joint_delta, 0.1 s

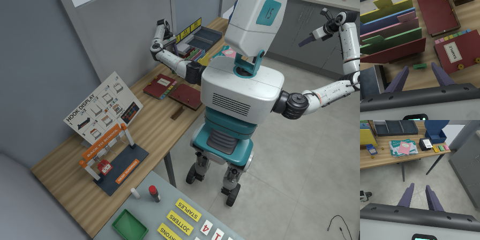R joints 93 42 -58 79 -91 87 -20, 617 -199 341, 43 40 -81, 81 -57 14, 40. L joints 72 74 -64 50 -84 107 -128, 389 593 115, -9 -33 -94, -96 27 0, 78. Torso joints 392. Base. Camera -654 -124 1012, 50 34 -79, 50 -86 -5

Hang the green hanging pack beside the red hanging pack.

L497500500500501497500500 B500500500
